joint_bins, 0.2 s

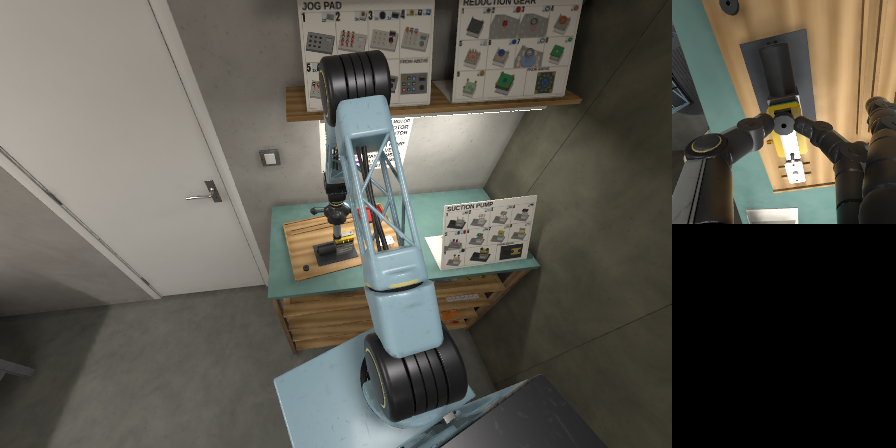R joints 11 47 -4 109 5 24 5, 664 -153 1033, 0 -1 -100, 91 -41 0, 21, tips 0 -23 176, 30 100 175, 0 21 178, -30 100 174. Torso joints 767. Camera 10 169 1916, 59 -29 -75, -44 -90 0

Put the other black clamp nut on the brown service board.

144 128 148 127 96 130 68 10 128 128 128 128 128 128 128 128 128 128 128 128 128
